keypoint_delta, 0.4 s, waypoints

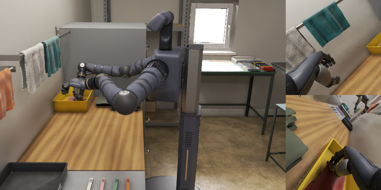R -420 662 1818, -12 99 -6, 8 -5 -100, 2, tips 16 41 123, 22 58 126, 4 58 125, -13 52 122, -28 54 109. L -371 489 1386, -53 83 19, 78 56 -27, 44, tips 15 -17 124, 21 -76 125, 4 -77 126, -13 -77 122, -28 -79 109. Base. Camera 731, 0 33 94, 100 -1 0

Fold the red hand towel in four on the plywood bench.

R493460500488498497486499506t502523490i498484493m500493496r500500500l500500500 L500500500497498502504503499t500500500i500500500m500500500r500500500l500500500 B500500500
